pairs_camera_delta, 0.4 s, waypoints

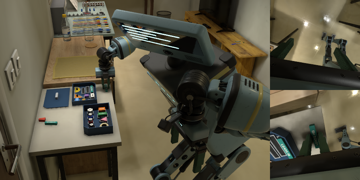R -174 -20 1666, -1 86 52, 99 -8 14, 19. L 139 174 769, 0 86 52, -37 -48 80, 110. Base. Camera 1641, 0 -86 -52

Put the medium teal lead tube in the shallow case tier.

R: position x=+0 y=-6 z=-4 rotation rx=+0.0 ry=+0.0 rz=+0.0 grip=-19 | L: position x=+0 y=+0 z=+0
